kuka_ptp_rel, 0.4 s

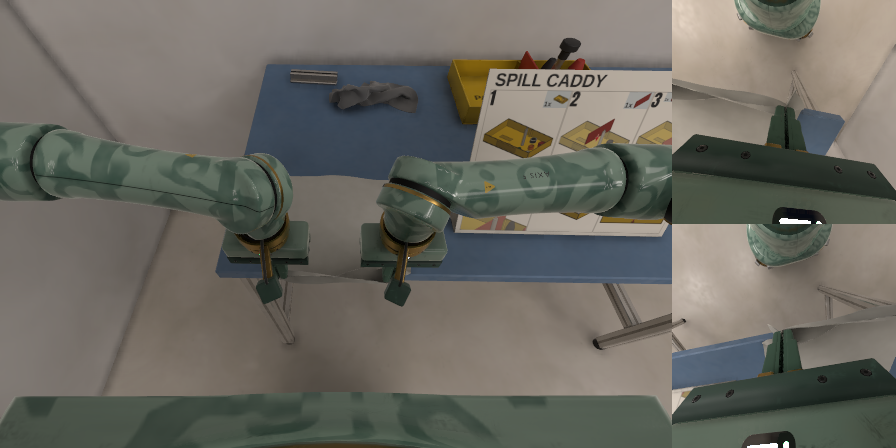R joints 77 31 -95 123 -144 105 -119, 329 -91 72, -1 0 -100, 1 100 0, 2. L joints 83 31 -101 123 101 -98 123, 335 93 74, 1 0 -100, 2 100 0, 2. Torso joints 369. Base. Head 0 57. Camera 125 0 542, 54 0 -84, 0 -100 0

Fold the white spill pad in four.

R: PTP_REL {A1 5.57, A2 0.20, A3 2.94, A4 -4.91, A5 6.65, A6 1.34, A7 -6.52}
R: GRIP(4.7)
L: PTP_REL {A1 5.19, A2 -0.84, A3 3.06, A4 -5.91, A5 8.30, A6 -1.48, A7 -5.68}
L: GRIP(4.3)
